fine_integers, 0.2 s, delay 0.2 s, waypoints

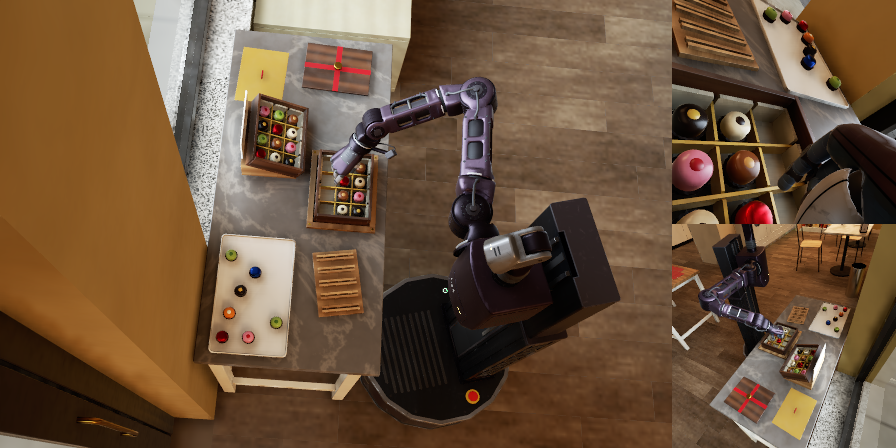R 293 -418 874, 0 0 -100, 87 50 0, 28, tips 12 10 105, 13 65 106, 6 37 58, -9 35 51, -18 34 46. Base. Camera 610 319 2683, -14 -32 -94, -98 20 8
29335,-41836,87422,-15759,-27169,34,2807,1191,1044,10466,1292,6524,10575,559,3698,5771,-880,3466,5111,-1774,3408,4606,0,0,0

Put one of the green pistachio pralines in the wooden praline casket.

39555,-36782,90422,-16442,-27497,657,2196,1276,1520,10469,1292,6367,10578,559,3696,6134,-874,3457,5437,-1781,3407,4821,-9,-8,-1
